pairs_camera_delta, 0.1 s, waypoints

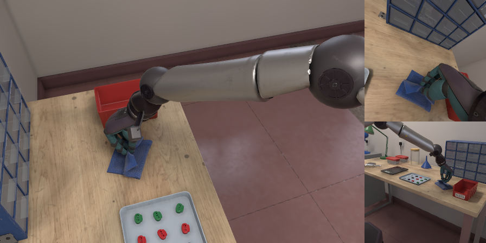R -139 70 841, 11 68 72, -97 -8 23, 0, tips 13 39 125, 21 55 126, 3 54 126, -13 47 121, -27 49 110. Camera 1498, 0 -67 -74

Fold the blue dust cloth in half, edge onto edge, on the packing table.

position x=-7 y=+8 z=+11 rotation rx=+0.0 ry=+0.4 rz=-0.4 grip=-1 thumb thumb_x=+4 thumb_y=+18 thumb_z=-6 index index_x=-1 index_y=-10 index_z=-4 middle middle_x=+1 middle_y=-6 middle_z=-3 ring ring_x=+0 ring_y=+1 ring_z=+1 little little_x=+0 little_y=+0 little_z=+0
